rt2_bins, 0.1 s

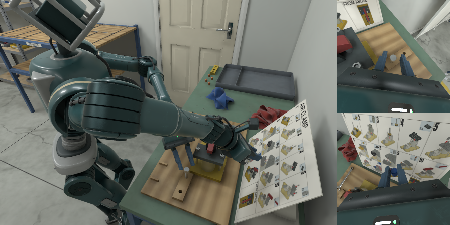R 510 -442 1049, 75 -15 -64, -19 -98 0, 19. L 333 -321 943, 1 -76 -65, -100 -1 0, 36. Base. Camera 112 -753 1542, 28 75 -60, 93 -37 -3

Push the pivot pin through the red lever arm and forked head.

0 128 128 128 128 128 128 255 128 127 125 128 128 128 172 128 128 128
